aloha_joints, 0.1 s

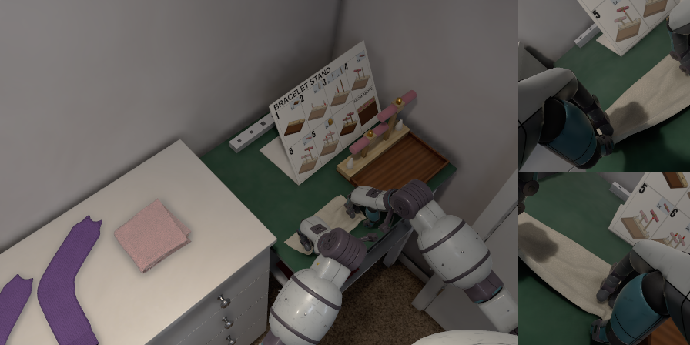R joints 29 28 -19 103 35 -72 -3, 665 -209 24, -3 -2 -100, 89 45 -3, 29, tips 21 34 153, 30 82 155, 6 83 155. L joints 34 10 -45 111 -11 -99 57, 595 -31 59, 0 1 -100, -96 -27 0, 0, tips 23 -49 151, 30 -68 153, 6 -66 152. Torso joints 540. Base. Camera 52 279 1364, 53 -14 -83, -26 -97 0
[0.585, 0.181, -0.781, 1.929, -0.192, -1.728, 0.998, 0.00, 0.023, -0.049, 0.151, 0.030, -0.068, 0.153, 0.006, -0.066, 0.152, 0.502, 0.497, -0.328, 1.794, 0.606, -1.250, -0.059, 0.24, 0.021, 0.034, 0.153, 0.030, 0.082, 0.155, 0.006, 0.083, 0.155, 0.540, 0.000, 0.000, 0.000]

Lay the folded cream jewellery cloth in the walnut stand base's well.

[0.585, 0.181, -0.781, 1.929, -0.192, -1.728, 0.997, 0.00, 0.023, -0.059, 0.148, 0.030, -0.061, 0.151, 0.007, -0.065, 0.152, 0.501, 0.496, -0.329, 1.790, 0.605, -1.247, -0.061, 0.24, 0.021, 0.033, 0.153, 0.030, 0.082, 0.155, 0.006, 0.083, 0.154, 0.540, 0.000, 0.000, 0.000]
